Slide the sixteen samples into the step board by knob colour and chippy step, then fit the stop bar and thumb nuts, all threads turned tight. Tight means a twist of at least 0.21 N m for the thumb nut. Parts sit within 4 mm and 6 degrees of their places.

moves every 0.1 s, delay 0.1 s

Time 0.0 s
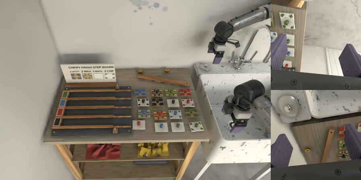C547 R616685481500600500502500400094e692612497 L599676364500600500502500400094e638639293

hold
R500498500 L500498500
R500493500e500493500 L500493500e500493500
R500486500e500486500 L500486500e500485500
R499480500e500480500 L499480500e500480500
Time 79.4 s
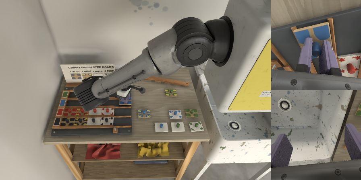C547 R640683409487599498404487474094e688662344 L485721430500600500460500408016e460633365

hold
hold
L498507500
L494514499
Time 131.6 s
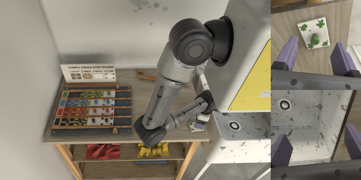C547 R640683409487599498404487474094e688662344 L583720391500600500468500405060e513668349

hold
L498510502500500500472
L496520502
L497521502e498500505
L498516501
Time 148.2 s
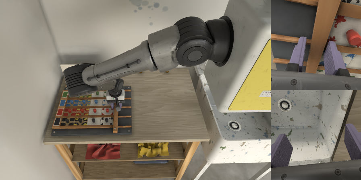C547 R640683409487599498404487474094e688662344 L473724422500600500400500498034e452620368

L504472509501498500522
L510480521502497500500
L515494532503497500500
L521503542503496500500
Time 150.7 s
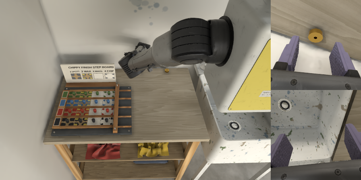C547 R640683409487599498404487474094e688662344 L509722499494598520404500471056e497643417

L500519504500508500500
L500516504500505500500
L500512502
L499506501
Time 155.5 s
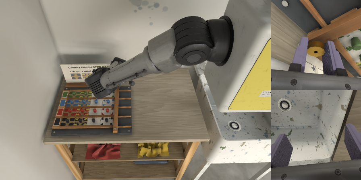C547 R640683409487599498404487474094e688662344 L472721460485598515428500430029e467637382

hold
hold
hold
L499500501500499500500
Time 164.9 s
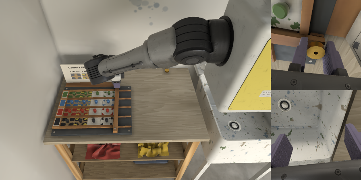C547 R640683409487599498404487474094e688662344 L472722460500600500496500600034e465630393

L500500500500471500500
L499500500500453500500e501503498
L500500500500446500500
L500500500500445500500
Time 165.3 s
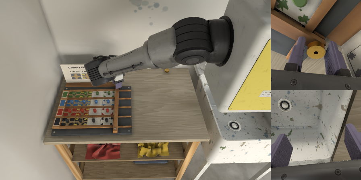C547 R640683409487599498404487474094e688662344 L472722460500600500448500585037e465631392

L500500500500445500500
L500500499500445500500
L500500500500445500500
L500500500500445500500
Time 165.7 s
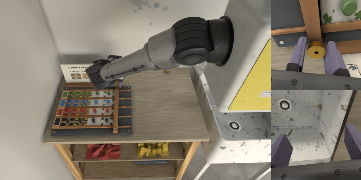C547 R640683409487599498404487474094e688662344 L472721460500600500402500519034e466634390

L500500500500444500500
L500500500500445500500e503505497
L500500500500445500500
L500500501500445500500
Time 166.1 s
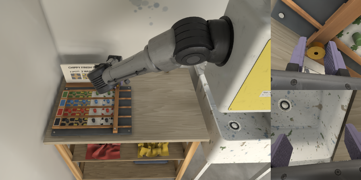C547 R640683409487599498404487474094e688662344 L472721460500600500420500440034e468637388

L501501500500445500500
L500501499500445500500
L500500500500445500500
L500500500500445500500
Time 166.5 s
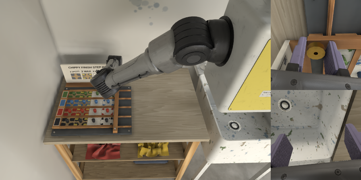C547 R640683409487599498404487474094e688662344 L472722460500600500491500400034e471641386

L500500500500445500500e507508497
L500500500500448500484
L499500501500463500500
L500500500500481500500
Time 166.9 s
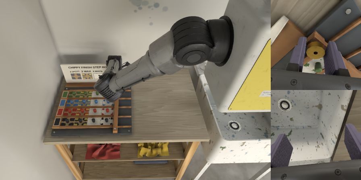C547 R639683409487599498404487474094e688662344 L472722460500600500564500423034e474644385

L500500500500497500500
L500500500500510500500
L500500500500530500500
L500500500500547500500
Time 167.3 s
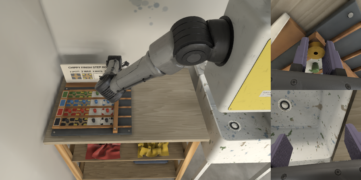C547 R640683409487599498404487474094e688662344 L472722460500600500562500421027e475645384

L500500500500554501500
L500500500500555501500
L500500500500555500500
L500500500500555500500e491488506
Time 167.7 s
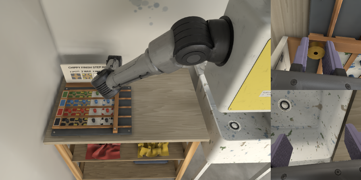C547 R640683409487599498404487474094e688662344 L472722460500600500486500401027e472641386

L500499500500555500500
L500499500500555500500
L500499500500555500500
L500499500500555500500
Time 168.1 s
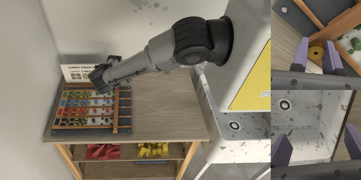C547 R640683409487599498404487474094e688662344 L472722460500600500417500444027e468637388

L500499500500555500500
L501499500500555500500
L501499500500556500500
L501499500500555500500
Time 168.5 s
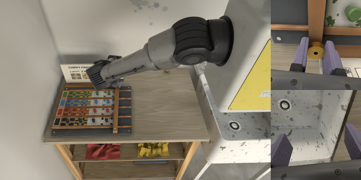C547 R639683409487599498404487474094e688662344 L472722460500600500403500524027e467634390

L501499500500555500500
L501499500500555500500
L501499500500555499500
L501499500500553499510
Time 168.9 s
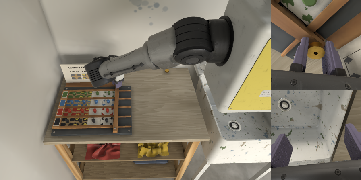C547 R639683409487599498404487474094e688662344 L472722460500600500452500588027e465632392

L501499500500537500507e496493504
L501499500500520500500
L501499500500508499500
hold
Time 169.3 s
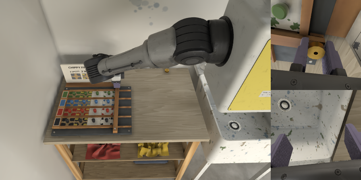C547 R639683409487599498404487474094e688662344 L472722460500600500498500600030e464629393

L500500500500500500500
hold
L500500500
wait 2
L500500500500495500500
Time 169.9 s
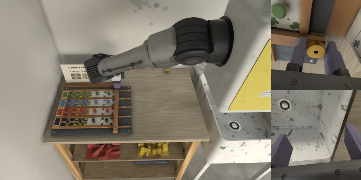C547 R640683409487599498404487474094e688662344 L472722460500600500498500600034e464629393

L500500500500487500500
L500500500500470500500
L500500500500454500500
L500500500500447500500
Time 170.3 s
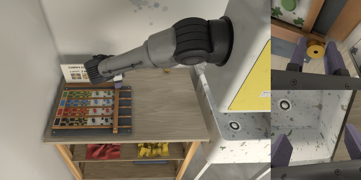C547 R640683409487599498404487474094e688662344 L472721461500600500466500594034e464630393

L500500499500445500500
L500500500500444500500
L500501500500445500500
L500501500500445500500
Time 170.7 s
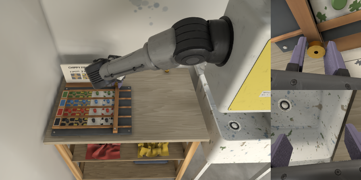C547 R640683409487599498404487474094e688662344 L472721460500600500408500538034e466633391

L500500500500445500500e503505497
L500500500500445500500
L500500500500445500500
L500500500500445500500
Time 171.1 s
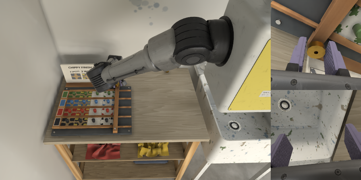C547 R639683409487599498404487474094e688662344 L472722460500600500409500458034e467636389

L500500500500445500500
L500500500500445500500
L500500500500445500500e505507496
L500500500500445500500
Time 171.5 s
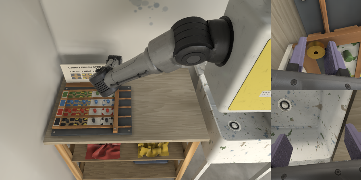C547 R640683409487599498404487474094e688662344 L472722460500600500470500404034e470640387

L500500500500445500500
L501500500500445500500
L501500500500448500484
L500500500500463500500
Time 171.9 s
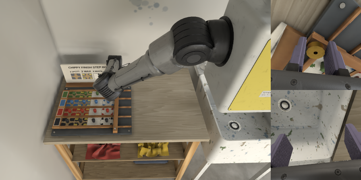C547 R640683409487599498404487474094e688662344 L472722460500600500551500414034e473644385

L500500500500481500500
L499500500500497500500
L500500500500510500500
L500500500500529500500e492492503
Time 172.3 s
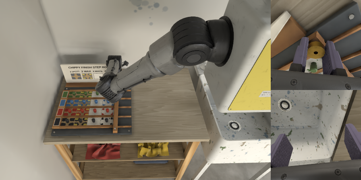C547 R640683409487599498404487474094e688662344 L472722460500600500568500427027e475646384

L500500500500547500500
L500500500500554500500
L500500500500555500500
L500500500500555500500
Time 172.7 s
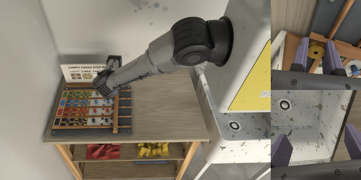C547 R640683409487599498404487474094e688663344 L472722460500600500507500400027e472642386

L500500500501555500500
L500500500501556500500
L500500500500555500500e493489506
L500500500500555500500
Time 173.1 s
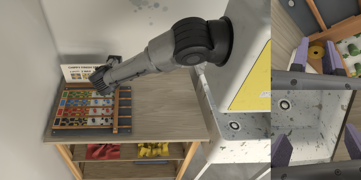C547 R639683409487599498404487474094e688663344 L472722460500600500430500428027e469638388

L500500500500555500500
L500500500500556500500
L501500500500555500500
L501500500500555500500
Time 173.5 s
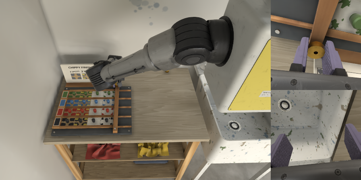C547 R640683409487599498404487474094e688662344 L472722460500600500400500503027e467634390

L501500500500555500500
L501500500500556500500
L501500500500556500500
L501500500500555500500
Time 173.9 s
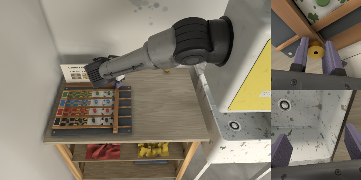C547 R639683409487599498404487474094e688662344 L472722460500600500435500576027e465632391

L501500500500552500510
L501500500500537500507
L501500500500519500500
L501500500500503500500
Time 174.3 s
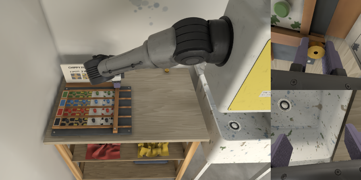C547 R639683409487599498404487474094e688662344 L472722460500600500494500600028e464630393

L500499500500490500500
L499499500500471500500e500500500
L499500500500453500500
L500500500500446500500
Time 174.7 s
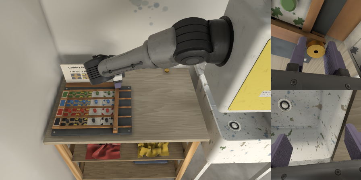C547 R640683409487599498404487474094e688662344 L472721460500600500467500594034e464630393

L501501499499445500500
L500500500500445500500
L500500500500445500500
L500500500500445500500
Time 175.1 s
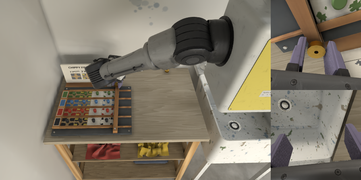C547 R640683409487599498404487474094e688662344 L472721460500600500408500539034e466633391

L500500500500445500500
L500500500500445500500e503505497
L500500500500445500500
L500500500500445500500
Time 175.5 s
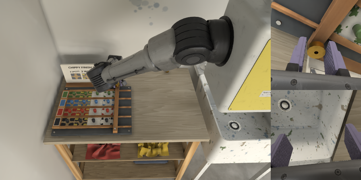C547 R640683409487599498404487474094e688662344 L472722460500600500409500458034e467635389

L500500500500445500500
L500501500500444500500
L500500500500444500500
L500500500500445500500
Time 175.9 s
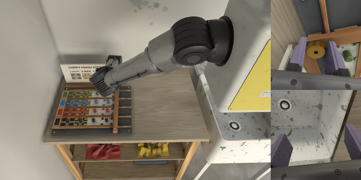C547 R640683409487599498404487474094e688662344 L472722460500600500471500404034e470639387

L500500500500445500500e506507496
L500500500500445501500
L500500500500448501484
L501501500500463500500
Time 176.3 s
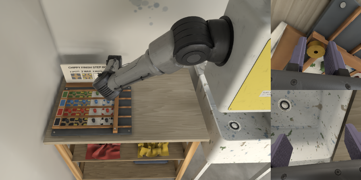C547 R639683409487599498404487474094e688662344 L472721460500600500551500414034e473643385

L501500500500481500500
L499499501500492500500
hold
L500500499
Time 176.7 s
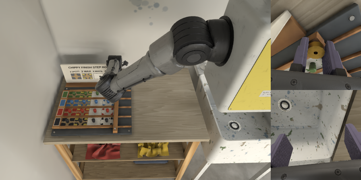C547 R640683409487599498404487474094e688662344 L472722460500600500572500431027e475645385

hold
hold
hold
L500500499500505500500
L500500499500513500500
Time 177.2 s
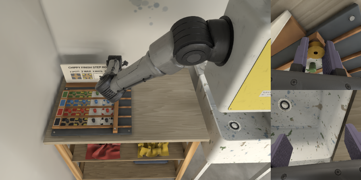C547 R640683409487599498404487474094e688662344 L472722460500600500572500431027e475645385

L500500499500530500500
L500500499500547500500
L500500500500554500500e489488505
L500500500500555500500
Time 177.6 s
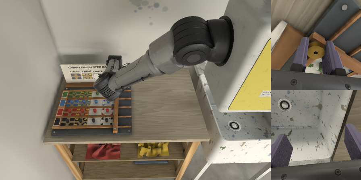C547 R640683409487599498404487474094e688662344 L472722460500600500537500407027e473643385

L500500500500555500500
L500500500500555500500
L500500500500556500500
L500499500500556500500
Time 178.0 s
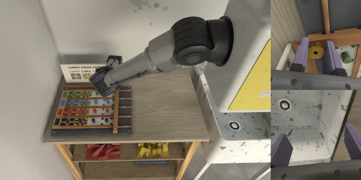C547 R640683409487599498404487474094e688662344 L472722460500600500456500410027e469639387

L500499501500555500500
L500499501500555500500
L500499501500555500500
L500499501500555500500
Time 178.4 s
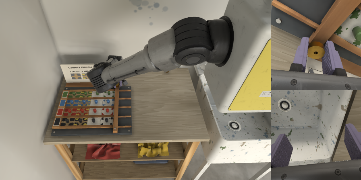C547 R639683409487599498404487474094e688662344 L472722460500600500404500472027e467635389

L501499501500555500500e495491507
L501499501500555500500
L501499501500555500500
L501499501500556500500
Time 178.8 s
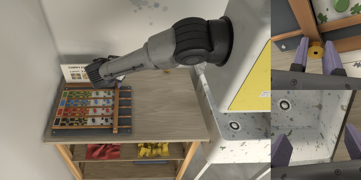C547 R639683409487599498404487474094e688662344 L472722460500600500415500552027e465632391

L501499501500556500500
L501499500500552500510
L501499500500537500507
L502499500500519500500
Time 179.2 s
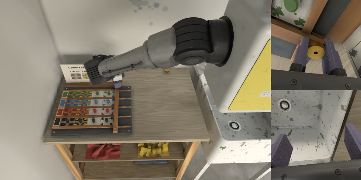C547 R639683409487599498404487474094e688662344 L472722460500600500480500598027e464630393

L501499500500503500500
L499500500500490500500
L499500500500471500500
L500500500500454500500
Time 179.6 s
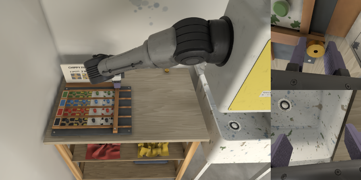C547 R640683409487599498404487474094e688662344 L472721460500600500490500599034e464630393

L501501499500446500500
L500501500500445500500e502504498
L500500500500444500500
L500499500500445500500
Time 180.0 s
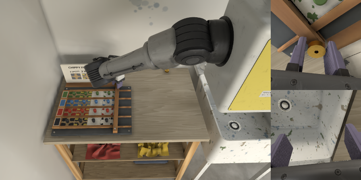C547 R640683409487599498404487474094e688662344 L472722460500600500424500565034e465632392

L501500499499445500500
L500501500500445500500
L499500501500445500500
L500500500500444500500
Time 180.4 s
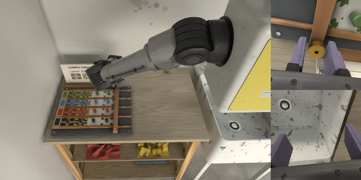C547 R640683409487599498404487474094e688662344 L472722460500600500401500488034e467635390

L500500500500444500500
L500500500500445500500e504506496
L500500500500445500500
L500500500500445500500
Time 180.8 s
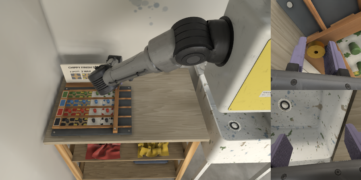C547 R640683409487599498404487474094e688662344 L472722460500600500443500418034e469638388

L501500500500445500500
L501500500500445500500
L500500500500445500500
L500500500500448500484e507507497
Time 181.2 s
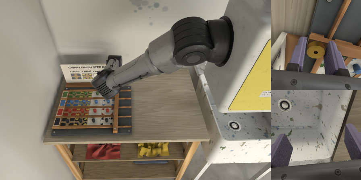C547 R640683409487599498404487474094e688662344 L472721460500600500522500402034e472642386

L500501500500463500500
L500500500500481500500
L500500500500497501500
L500500499500510500500
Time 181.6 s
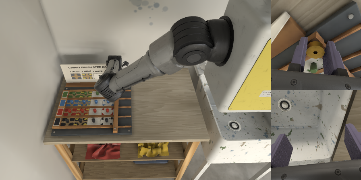C547 R640683409487599498404487474094e688662344 L472722460500600500570500429028e474645385

L500500499500529500500
L500500500500546500500
L500500500500555500500
L500500500500556500500
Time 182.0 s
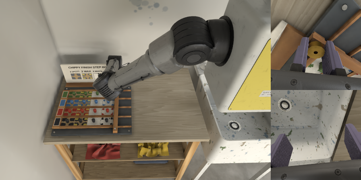C547 R640683409487599498404487474094e688662344 L472722460500600500537500407027e473643385

L500500500500555500500
L500500500500555500500
L500499500500555500500e492489506
L500499500500555500500
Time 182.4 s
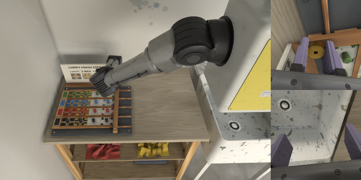C547 R640683409487599498404487474094e688662344 L472722460500600500456500410027e470639387

L500499501500555500500
L500499501500555500500
L500499501500555500500
L500499501500556500500
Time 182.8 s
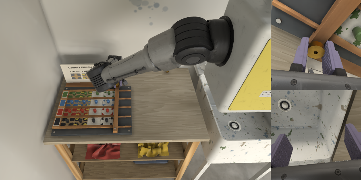C547 R640683409487599498404487474094e688662344 L472722460500600500404500472027e467635389

L501499501500556500500
L501499501500555500500
L501499501500555500500
L501499501500555500500
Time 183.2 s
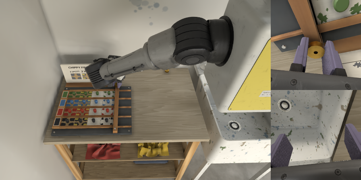C547 R639683409487599498404487474094e688662344 L472722460500600500415500552027e466632391

L501499501500555500500
L501499500500553500510e496492505
L501499500500537500507
L502499500500520500500
